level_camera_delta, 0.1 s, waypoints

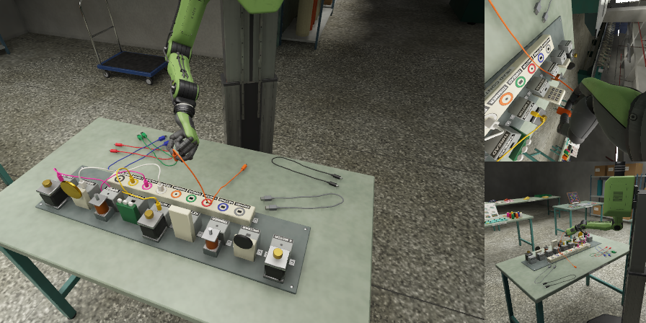R -217 587 690, -59 54 -60, 76 14 -63, 1, tips 19 35 106, 18 57 108, 6 45 62, -10 43 55. Base. Camera 796, -1 66 75, 100 1 0

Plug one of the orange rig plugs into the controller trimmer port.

R485485495483490498499t501509495i502491496m500500500r500498502 B500500500
